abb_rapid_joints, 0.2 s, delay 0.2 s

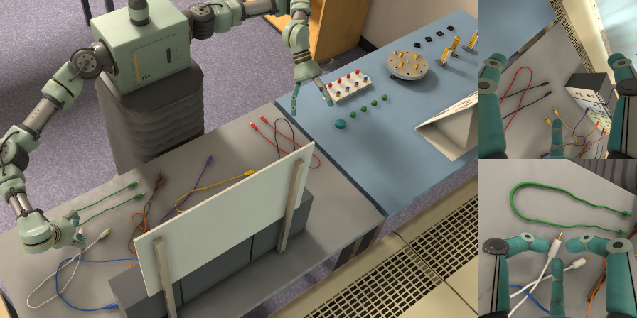R joints 51 67 -54 71 155 -136 -17, 374 -469 884, -37 44 -82, 40 87 29, 27, tips 0 -22 133, 18 11 132, -18 11 133. L joints 83 82 -70 127 87 -75 -115, 509 380 1100, 73 -9 -67, 67 -7 74, 142, tips 0 82 147, 71 -41 147, -71 -41 147. Torso joints 380. Base. Camera 1300 -537 2317, -49 37 -79, 57 82 3
T_ROB_R: MoveAbsJ [50.9,66.7,-53.8,70.7,154.6,-135.8,-16.6], vmax, fine, tool0;
T_ROB_R: g_MoveTo 26.7;
T_ROB_R: Set_thumb [0.0,-21.7,133.1];
T_ROB_R: Set_index [18.2,10.5,132.5];
T_ROB_R: Set_middle [-18.4,10.6,132.7];
T_ROB_L: MoveAbsJ [82.8,81.9,-69.9,127.1,86.9,-75.4,-114.7], vmax, fine, tool0;
T_ROB_L: g_MoveTo 142.1;
T_ROB_L: Set_thumb [0.0,82.0,146.6];
T_ROB_L: Set_index [71.1,-41.0,146.5];
T_ROB_L: Set_middle [-71.1,-41.0,146.5];
Set_torso [379.9];
Set_base [0.0,0.0,0.0];

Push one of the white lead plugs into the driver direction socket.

T_ROB_R: MoveAbsJ [51.2,67.0,-54.0,70.5,155.3,-136.4,-16.6], vmax, fine, tool0;
T_ROB_R: g_MoveTo 27.0;
T_ROB_R: Set_thumb [0.0,-21.8,132.1];
T_ROB_R: Set_index [17.8,10.1,131.9];
T_ROB_R: Set_middle [-18.6,10.9,132.8];
T_ROB_L: MoveAbsJ [82.7,81.8,-70.0,127.0,86.9,-75.4,-114.7], vmax, fine, tool0;
Set_base [0.1,0.0,0.0];
